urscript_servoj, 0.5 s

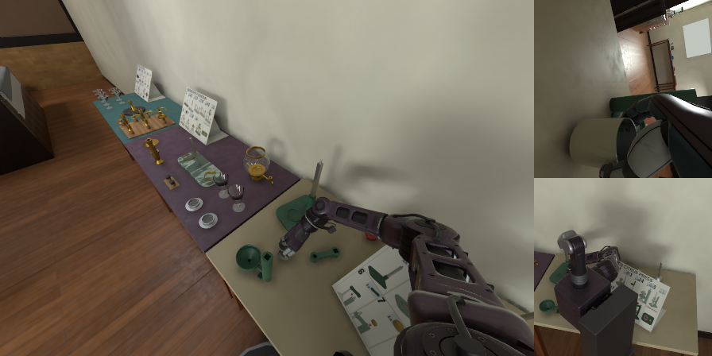R joints 47 51 -77 79 119 -60 -142, 431 -172 65, 35 36 -86, -71 70 0, 51, tips 13 9 105, 20 73 105, 5 72 105, -8 34 51, -18 33 46. Torso joints 780. Base. Head -14 43. Camera 131 -24 706, 71 -18 -68, -25 -97 0
servoj([0.8148, 0.8928, -1.3358, 1.3740, 2.0851, -1.0528, -2.4773])
rq_move(95)
set_thumb([0.013, 0.009, 0.105])
set_index([0.020, 0.073, 0.105])
set_middle([0.005, 0.072, 0.105])
set_ring([-0.008, 0.034, 0.051])
set_little([-0.018, 0.033, 0.046])
set_torso([0.780])
set_base([0.000, 0.000, 0.0000])
set_head([-0.2499, 0.7500])

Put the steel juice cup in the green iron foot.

servoj([0.8962, 0.9876, -1.2746, 1.3642, 2.1379, -0.9792, -2.2568])
rq_move(142)
set_thumb([0.014, 0.032, 0.101])
set_index([0.019, 0.060, 0.104])
set_middle([0.005, 0.061, 0.103])
set_ring([-0.008, 0.035, 0.047])
set_little([-0.018, 0.034, 0.044])
set_base([0.000, 0.000, 0.0004])
